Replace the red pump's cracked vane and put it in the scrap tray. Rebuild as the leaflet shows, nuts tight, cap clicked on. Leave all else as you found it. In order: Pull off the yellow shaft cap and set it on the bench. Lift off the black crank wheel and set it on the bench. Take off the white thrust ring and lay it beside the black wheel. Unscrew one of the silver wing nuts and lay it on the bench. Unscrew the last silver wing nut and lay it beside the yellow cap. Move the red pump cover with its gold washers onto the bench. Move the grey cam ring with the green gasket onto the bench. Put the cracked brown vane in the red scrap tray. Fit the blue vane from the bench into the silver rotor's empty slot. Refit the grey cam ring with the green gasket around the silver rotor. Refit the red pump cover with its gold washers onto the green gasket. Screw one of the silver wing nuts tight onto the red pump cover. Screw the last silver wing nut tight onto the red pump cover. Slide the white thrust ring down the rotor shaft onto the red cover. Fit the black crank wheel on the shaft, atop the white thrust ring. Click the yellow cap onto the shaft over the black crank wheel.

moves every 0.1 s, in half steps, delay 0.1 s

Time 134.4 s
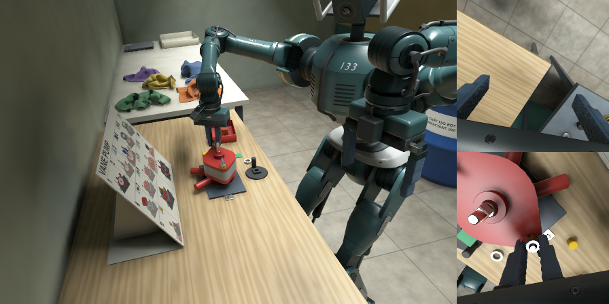C529 R478633495500600500406500533017e484560568 L558587370499600500550500414110e631537387

R500500500500498500500 L500500500
hold
hold
hold
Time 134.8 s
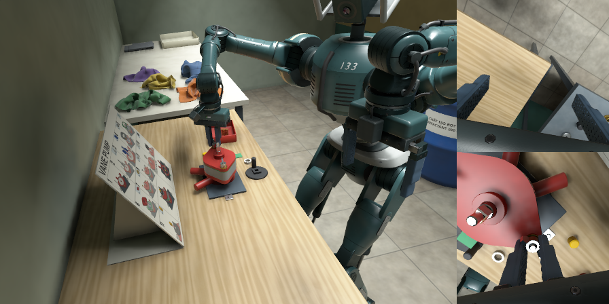C529 R478633495500600500406500534017e484561568 L558587370499600500550500414110e631537387

hold
R500500500500500500527
hold
hold
hold
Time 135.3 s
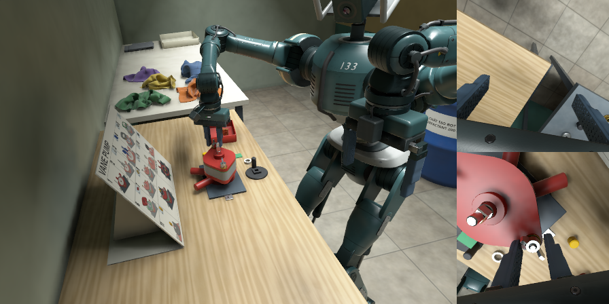C529 R478633495500600500406500534038e484561568 L558587370499600500550500414110e631537387

hold
hold
R500498500
R503468500500498500500
R506434501500494500496
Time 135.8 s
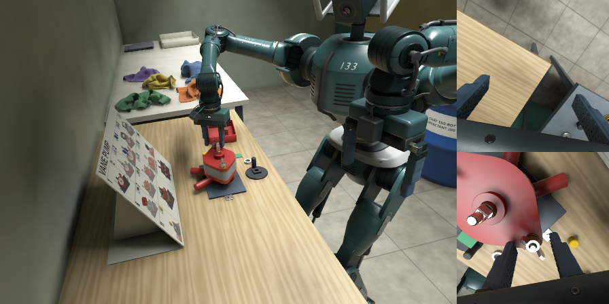C529 R478629495500600500406500533043e484560568 L558587370499600500550500414110e631537387

R533444508500484500500
R569484517500472500500
R585528523500462500500e505502514
R584552521500456500500
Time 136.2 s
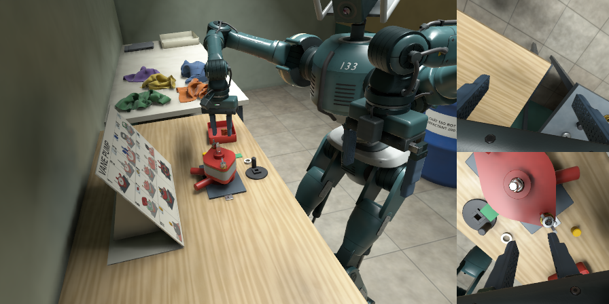C529 R490626498499600500401500516040e486558572 L558586370499600500550500414110e631537387

R574572518502454499500
R563582516500456497500
R548584512500462497500
R532578507499470498500
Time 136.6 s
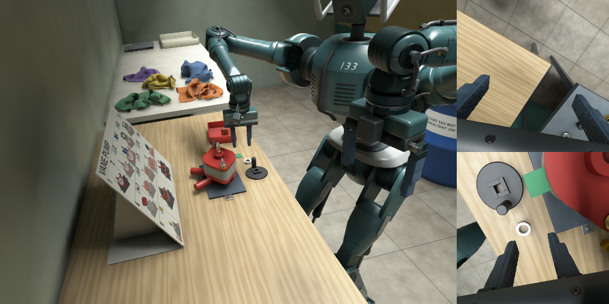C529 R503642501500600500401500485040e484564570 L558587370499600500550500414110e631537387

R517552503500482500500e491520484
R507520503e497504492
Re500498500
hold
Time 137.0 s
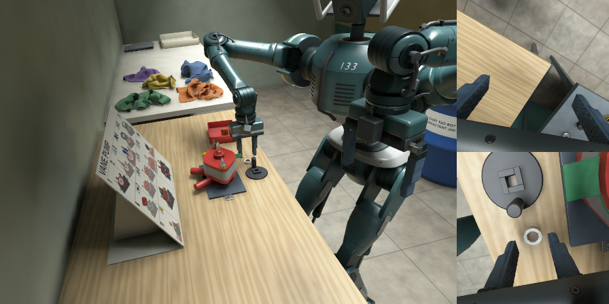C529 R506649502500600500403500477040e482567568 L558587370499600500550500414110e631537387

R498502501
R498512501
R500526500
R500530500
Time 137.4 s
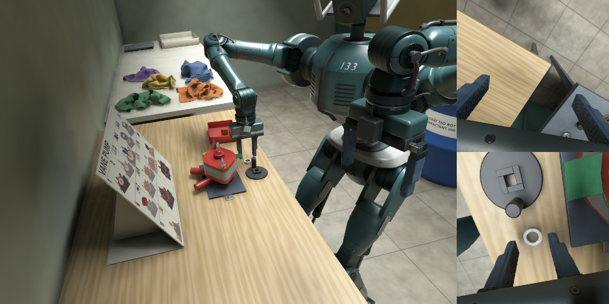C529 R505652502500600500403500477040e482568567 L558587370499600500550500414110e631537387

R500526500
R501518502
R500510500
hold
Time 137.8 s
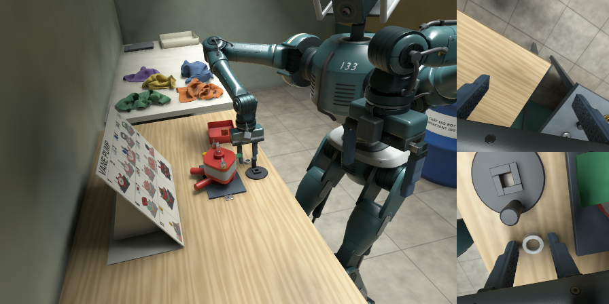C529 R505656502500600500403500477040e482570566 L558587370499600500550500414110e631537387

hold
R500500500500502500476
hold
hold
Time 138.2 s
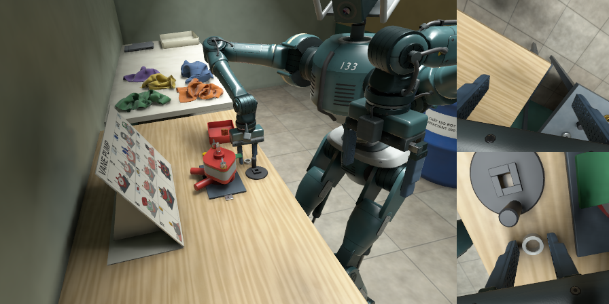C529 R505656502500600500402500478029e482571566 L558587370499600500550500414110e631537387

hold
hold
hold
R495460496
R489420488e509458516
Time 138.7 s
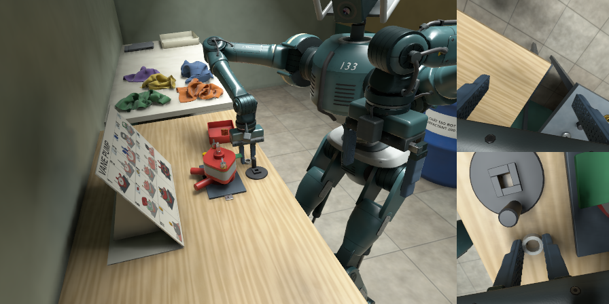C529 R505655502500600501402500478026e482569567 L558587370499600500550500414110e631537387

R481400479e511448509
R472402471e510450497
R463408462e508458487
R457410457e506462481
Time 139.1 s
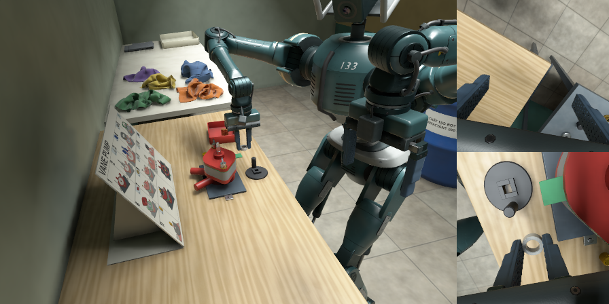C529 R500633496500600500402500478026e484559567 L558587370499600500550500414110e631537387

R452416453e505466472
R446422448e503468463
R440438440e500478451
R439460438e498486445
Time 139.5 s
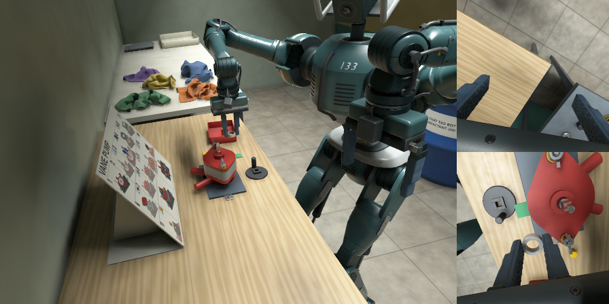C529 R490618487500600500402500478026e485553559 L558587370499600500550500414110e631537387

R455504454
R477540477
R491538494
R497516500498500501500
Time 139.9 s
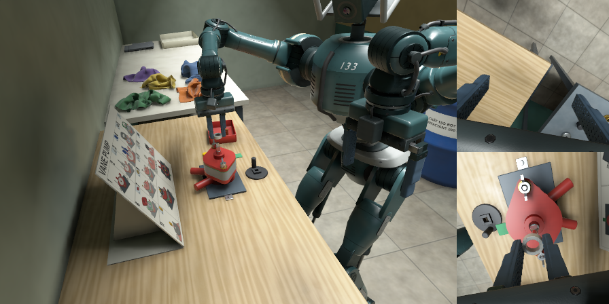C529 R482619478501600501402501478026e483555553 L558587370499600500550500414110e631537387

hold
hold
hold
R500504500
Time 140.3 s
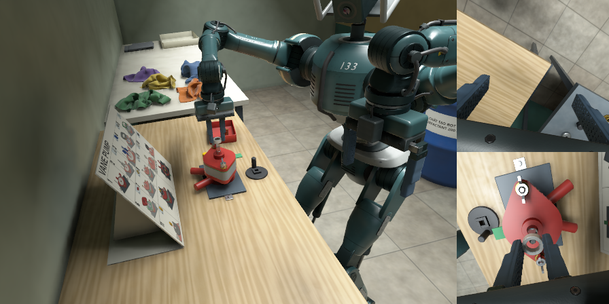C529 R482620478500600500402500478026e483555553 L558587370499600500550500414110e631537387

R500510500
R500514500
R500512500
R500512500
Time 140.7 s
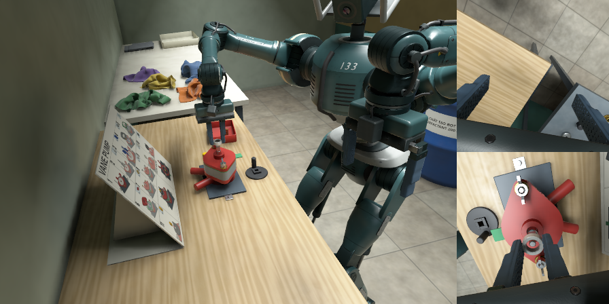C529 R482622478500600500402500478026e483556553 L558587370499600500550500414110e631537387

R500512500
R500512500
R500510500
R500510500
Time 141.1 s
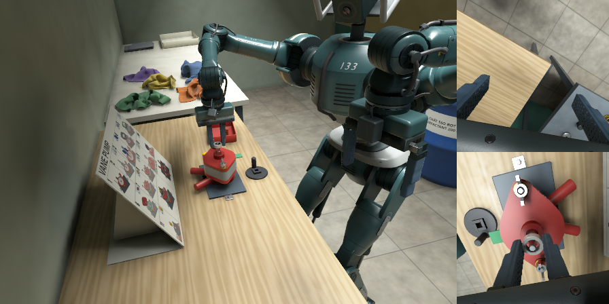C529 R482625478500600500402500478026e483557553 L558587370499600500550500414110e631537387

R500512500
R500514500
R500512500
R500512500
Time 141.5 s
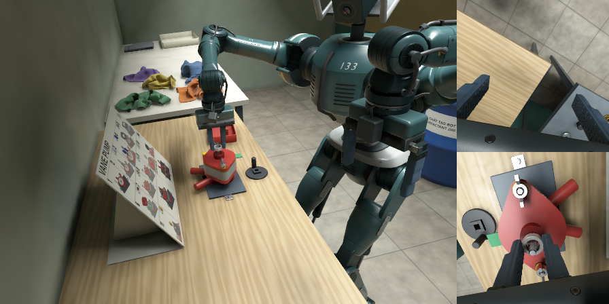C529 R482627478500600500402500478026e482558552 L558587370499600500550500414110e631537387

R500512500
R500512500
R500512500
R500514500
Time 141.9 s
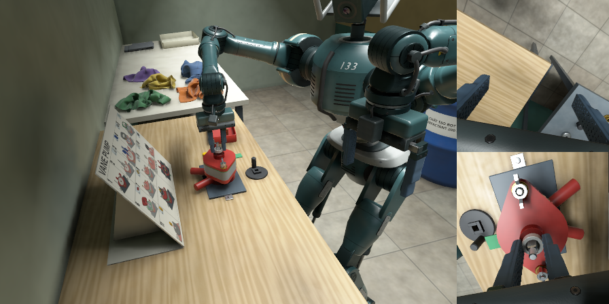C529 R482630478500600500402500478026e482559552 L558587370499600500550500414110e631537387

R500510500
hold
hold
hold
R500504500500500500514
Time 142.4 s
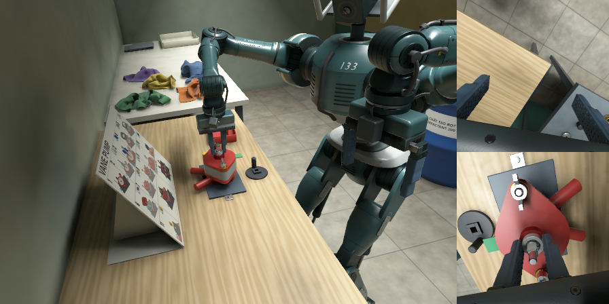C529 R482631478500600500402500478026e482560552 L558587370499600500550500414110e631537387

hold
hold
hold
R500486500
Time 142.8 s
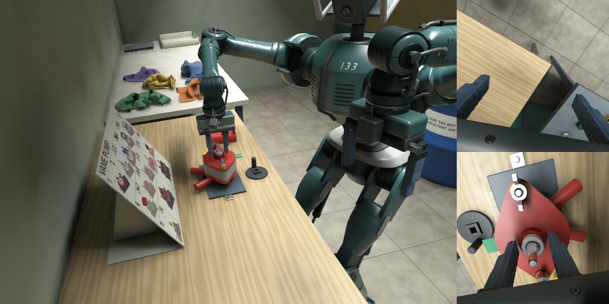C529 R482631478500600500402500478040e482560552 L558587370499600500550500414110e631537387

R503452500
R510420503500500500491
R523408508e516454516
R540426515
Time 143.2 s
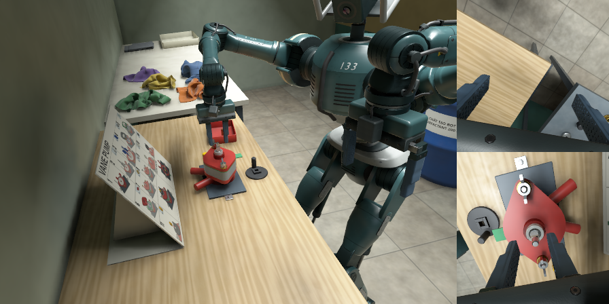C529 R484618479500600500402500478031e484554554 L558586370499600500550500414110e631537387

R563476524
R574530528
R571564528
R562578525
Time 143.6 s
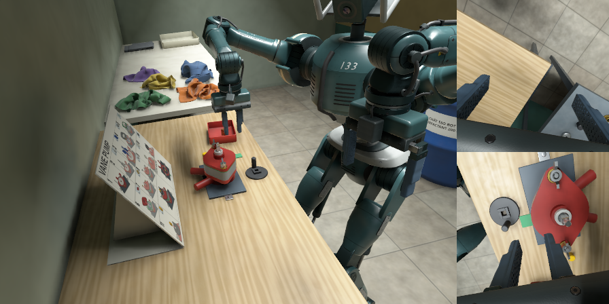C529 R498620485499600500402499478031e484553557 L558587370499600500550500414110e631537387

R557588521500498500500e490524490
R549588517e490524483
R540582515
R528566512
